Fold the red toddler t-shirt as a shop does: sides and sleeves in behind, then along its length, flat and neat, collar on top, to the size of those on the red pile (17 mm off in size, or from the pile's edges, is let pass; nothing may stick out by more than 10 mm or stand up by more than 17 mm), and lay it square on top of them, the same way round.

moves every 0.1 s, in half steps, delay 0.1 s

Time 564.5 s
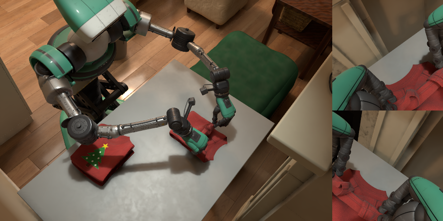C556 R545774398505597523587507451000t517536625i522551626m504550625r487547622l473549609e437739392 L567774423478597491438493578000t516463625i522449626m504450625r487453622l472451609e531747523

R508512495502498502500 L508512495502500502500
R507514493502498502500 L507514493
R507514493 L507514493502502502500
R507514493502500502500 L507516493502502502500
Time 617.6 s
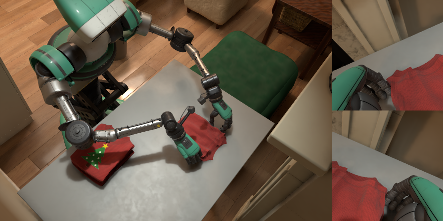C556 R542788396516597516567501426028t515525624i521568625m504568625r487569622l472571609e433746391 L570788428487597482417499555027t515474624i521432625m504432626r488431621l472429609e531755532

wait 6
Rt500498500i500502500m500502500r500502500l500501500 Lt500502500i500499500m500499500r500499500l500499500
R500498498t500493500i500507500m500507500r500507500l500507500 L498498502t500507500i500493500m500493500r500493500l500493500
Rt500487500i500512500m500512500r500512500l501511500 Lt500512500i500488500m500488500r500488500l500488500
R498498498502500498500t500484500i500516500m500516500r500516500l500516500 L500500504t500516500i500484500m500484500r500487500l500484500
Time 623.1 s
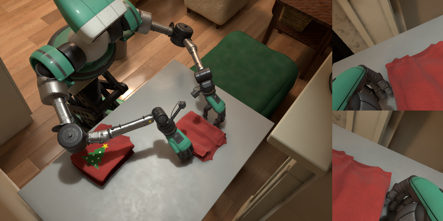C556 R533788401516597516568501427028t515525624i521568625m504568625r487569622l472571609e427746387 L563788436486597482416499555028t515475624i521432626m504431625r487431622l472429609e531756541

R503500506
hold
L500498498
hold
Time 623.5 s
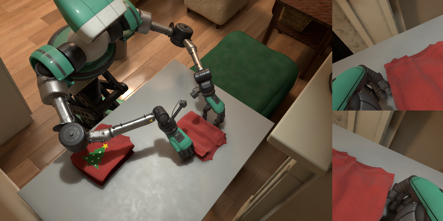C556 R534788402516597516568501427028t515525624i521568625m504568625r487569622l472571609e427746388 L562788436486597482416499555028t515475624i521432626m504431625r487431622l472429609e531756541

hold
hold
Rt500494500i500507500m500507500r500506500l500506500 Lt500506500i500494500m500494500r500494500l500494500
R500498500500502500500t500488500i500513500m500512500r500511500l500512500 L498498502500502498500t500511500i500489500m500489500r500489500l501491500
Rt500484500i500517500m500516500r500513500l500516500 Lt500516500i500484500m500485500r500487500l501485500
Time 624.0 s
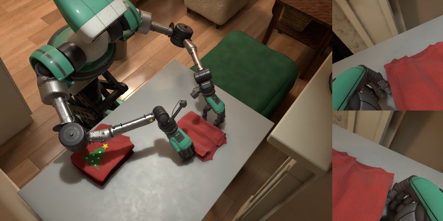C556 R534788402516597516568501426039t515520624i521574625m504574625r487575622l472577609e427746388 L562788435487597482417499555039t515480624i521426626m504426625r487426622l472424609e531756541

R500498500t500485500i500514500m500514500r500514500l500514499 L500500504t500515500i500485500m500485500r500486500l501488500
R498500498m500509500 L502500504r500490500
R495500494 L504500504r500494500
R493498493l501500500 L505498506m500499500l500499500
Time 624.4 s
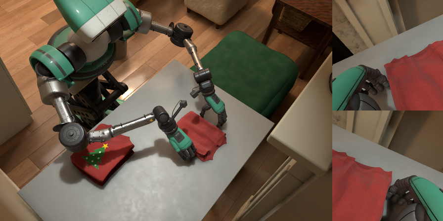C556 R534788402516597516567501426067t515506624i521588625m504588625r487588622l472591609e427746387 L563788436487597482417499556068t515494624i521411626m504411625r487412622l473412609e531756541

R493498493i500501500 L505498506l500499500
R491500493 L505498506l500498500
R491500493 L505500506
R491500491 L505500508
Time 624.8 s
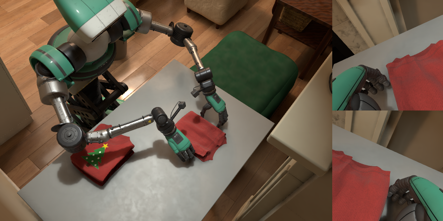C556 R532788400516597516567501426069t515505624i521588625m504588625r487588622l473590609e425746387 L564788437487597482417499555068t515495624i521411626m504411625r487411622l473411609e531756542

R491498489 L505498508
R491498489 L505498508l499498499
R491498489 L505498506
R491500491 L503500506
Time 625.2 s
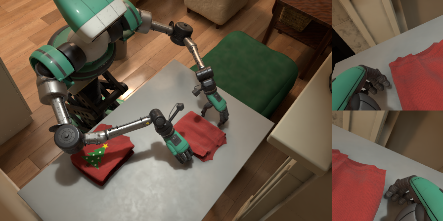C556 R530788398516597516567501426069t515505624i521588625m504588625r487588622l473590609e423746386 L565788438487597482417499555068t515495624i521411626m504411625r487411622l473412610e531756543

R493500493 L502500504
R496500496
R498498498
hold
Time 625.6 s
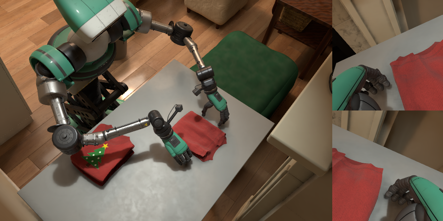C556 R529788397516597516567501426069t515505624i521588625m504588625r487588622l473590609e422747385 L565788439487597482417499555068t515495624i521411626m504411625r487411622l473413610e531756544

hold
R500490498t500505500i500497500m500497500r500498500l500496501 L502490500t500497500i500502500m500503500r500503500l499499500
R502480496t500510500i500491500m500492500r500492500l500490501 L504480500t500492500i500507500m500508500r500508500l499505499
R503474494t500514500i500488500m500488500r500489500l500487500 L506472499t500488500i500511500m500512500r500512500l500508499
R504474496t500512500i500488500m500488500r500488500l500490499 L506474497t500489500i500511500m500512500r500512500l500509499
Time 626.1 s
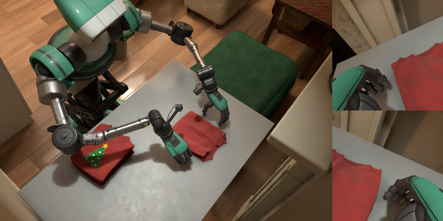C556 R530785396516597516567501426056t515511624i521583625m504583625r487584622l473583610e422745385 L566785439487597482417499555059t515490624i521416626m504417625r487417622l472417610e531755543

R506478495t500503500i500499500m500499500r500494500l500497499 L508478495500500502500t500490500i500511500m500506500r500505500l500503500
R506480495500498498500t501513498i500493499m500497499r500495500l500497500 L507482493t501492499i500504499r500504500l500504500
R507484493500496500500t500501500i500496500m500496500r500497500 L509484493502504502500t500501500i500502500m500502500
R509486493500492500500t500502501m500495500 L507488491502508500500t500499500i500502500m500503500r500503500l500504500
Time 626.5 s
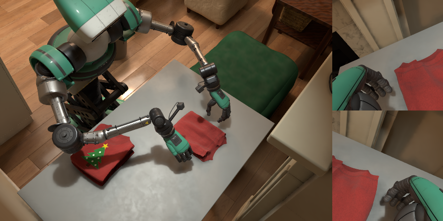C556 R531781395516597516568501427034t516525623i521572625m504575625r487573622l473575609e423744385 L567781438486597482417498556037t515478624i521427625m504425625r487426622l473424609e532753540

R515490494500490502500t500504500i500498500m500499500 L509490489500510500500t500490498i500507499m500503499l500502500
R517490494502488502500t501519496i500491498m500496499 L508490485500510502500t500499500i500502500m500501500
R519490494502488502500t500499500i501500500m500499500 L510488483502512502500t500493499i500504499m500503500
R521490494502488500500i500503501 L510490479502512502500t500504501i500497501m500500501
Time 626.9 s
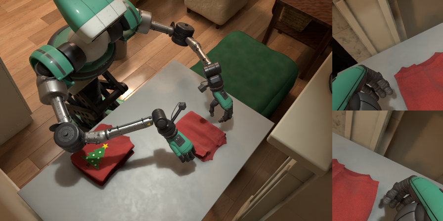C556 R534779394513597518573503432020t516533622i521567624m504571625r487572622l473574609e426743386 L569779435484597484421497561030t515475624i521431625m504428625r487428622l473426609e532752537

R526490495500488500500 L509492475500512500500
R528490497500488500500e523486510 L509492475500512500500
R530492497500486502500 L509494475502514502500
R530492495502486502500t500499500 L509492473502514502500t500501500
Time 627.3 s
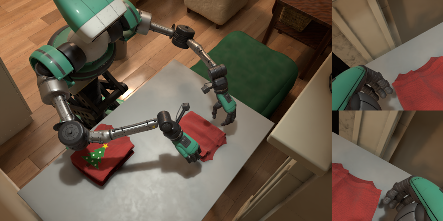C556 R539777393511597520579503438033t515523624i521572626m504571625r487572622l473574609e431741388 L571777430482597487427496568033t515477624i521428626m504428625r487428622l473426609e532750530

R530496495502488502500 L509494471502512502500
R528496495500488500500 L509496473500512500500
R528496497500488500500 L509498475500512500500
R526496497500490502500 L508498477500510502500
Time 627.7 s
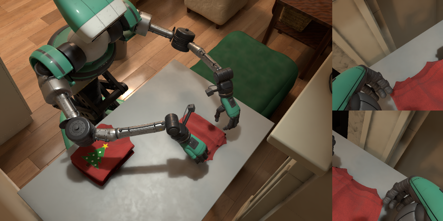C556 R545776392508597521584505446034t515522624i521572626m504571625r487572622l473574609e436740392 L573777425480597490434494575034t515478624i521428626m504428626r487428622l473426609e531748522

R526498497502492502500 L507498475502508502500
R524502495502494504500 L508502477502506504500
R522506496504496504500 L508506479504504504500
R520510498504498504500 L506510481504502504500
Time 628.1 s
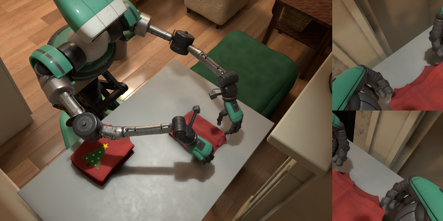C556 R550777391504597524587508451034t515522624i521572626m504571625r487572622l473574609e443739397 L575777420477597492438491578034t515478624i521428626m504428626r487428622l473426609e529744513

R520514498504498504500 L504516483504502504500
R518516498502498504500 L504518483503502506500
R518516498502500504500 L506518483503500506500
R516516498502500504500 L504516485504500504500
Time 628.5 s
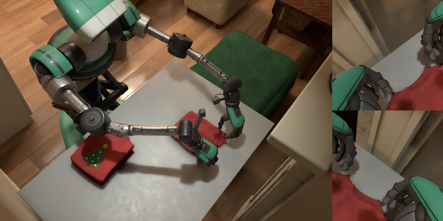C556 R554780391501596527587512453034t515522624i521572626m504571625r487572622l473574609e449739402 L576780417473596496440487579034t515478624i521428626m504428626r487428622l473426609e525741505

R510510499 L501510492
L500504496
R500498500500500500500
hold
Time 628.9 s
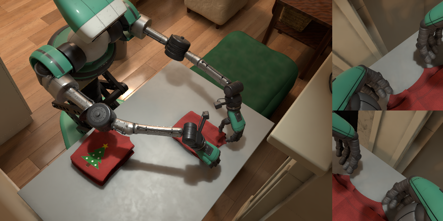C556 R555782391499596528587514453034t515522624i521572626m504571625r487572622l473574609e451738405 L576782415472596497440485578034t515478624i521428626m504428626r487428622l473426609e523739501

hold
R500502500t500497500i500503500m500503500r500502500l500503500 L500502502t500503500i500498500m500498500r500498500l500497500
R500506500t500496500m500504500r500503500l500504500 L500506500t500504500i500497500m500496500r500497500l500496500
R500508500i500503500 L500508500m500497500r500497500
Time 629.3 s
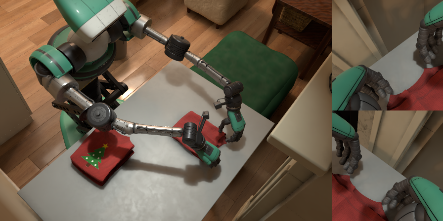C556 R556782391499596528587514453037t515521624i521573626m504573625r487573622l473575609e451738405 L577782415472596497440485578036t515479624i521427626m504427626r487427622l472425609e523740501

R500510500 L500508498
R500510500 L502508500
R500510500 L502508500498500500500
R502510500498500498500 L500510500
